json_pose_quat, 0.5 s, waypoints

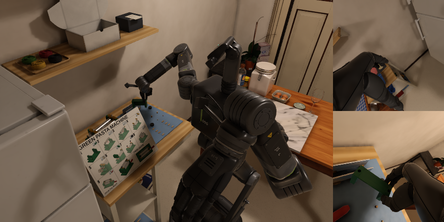R 8 -645 143, 0 1 -100, -67 -74 -1, 25, tips 15 27 124, 23 68 126, 6 67 124, -10 43 56, -22 42 50. L 513 322 623, 0 0 -100, -100 0 0, 96, tips 15 12 123, 21 -106 124, 4 -106 125, -13 -107 122, -28 -104 102. Base. Camera 746 514 1090, -50 -62 -61, -77 63 -2
{"right": {"position": [0.008, -0.645, 0.143], "rotation": [0.004, -0.932, 0.362, 0.002], "gripper": 0.025, "thumb": [0.015, 0.027, 0.124], "index": [0.023, 0.068, 0.126], "middle": [0.006, 0.067, 0.124], "ring": [-0.010, 0.043, 0.056], "little": [-0.022, 0.042, 0.050]}, "left": {"position": [0.513, 0.322, 0.623], "rotation": [0.001, -0.707, 0.707, 0.002], "gripper": 0.096, "thumb": [0.015, 0.012, 0.123], "index": [0.021, -0.106, 0.124], "middle": [0.004, -0.106, 0.125], "ring": [-0.013, -0.107, 0.122], "little": [-0.028, -0.104, 0.102]}, "base": [0.000, 0.000, 0.000]}

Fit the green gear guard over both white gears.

{"right": {"position": [0.091, -0.668, 0.214], "rotation": [0.009, -0.997, 0.078, 0.000], "gripper": 0.010, "thumb": [0.018, 0.057, 0.112], "index": [0.022, 0.050, 0.120], "middle": [0.005, 0.053, 0.119], "ring": [-0.010, 0.044, 0.056]}, "left": {"position": [0.513, 0.322, 0.622]}}
